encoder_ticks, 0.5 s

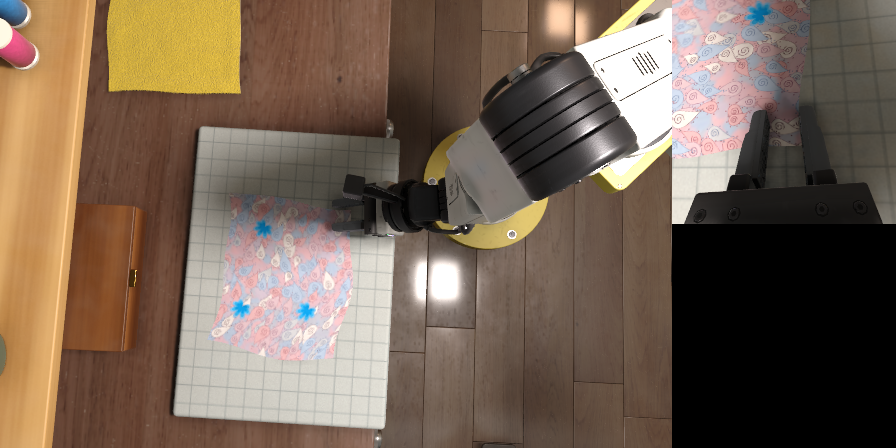R joints 11 45 142 -153 56 7, 447 -141 38, 58 -50 -64, -67 -74 -3, 23. Camera 533 -66 896, -8 -8 -99, -74 67 1
2177,2562,3662,307,2691,2122,23

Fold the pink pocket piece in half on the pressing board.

2173,2584,3646,311,2689,2126,19
